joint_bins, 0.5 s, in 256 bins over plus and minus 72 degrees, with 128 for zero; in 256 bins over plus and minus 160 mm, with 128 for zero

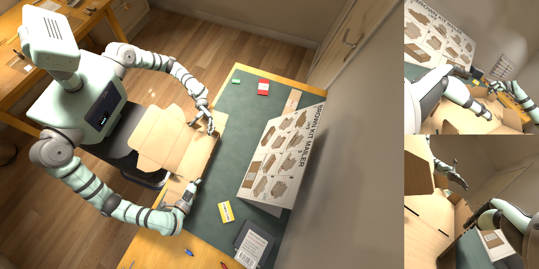R joints 36 24 -1 81 121 -90 -41, 539 -126 904, 14 61 -78, 16 76 63, 0, tips 12 64 88, 17 32 101, 3 43 104. L joints 22 44 -22 110 114 -32 29, 472 91 967, -12 -98 -15, -98 14 -12, 81, tips 13 11 103, 17 -88 105, 3 -90 105. Torso joints 233. Base. Camera 668 -246 1734, -21 37 -91, 94 35 -7

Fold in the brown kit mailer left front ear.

128 128 128 128 128 128 128 0 128 128 128 128 128 127 128 128 128 121 129 132 132 134 124 123 190 128 117 129 128 139 129 128 141 128 128 128 128 128
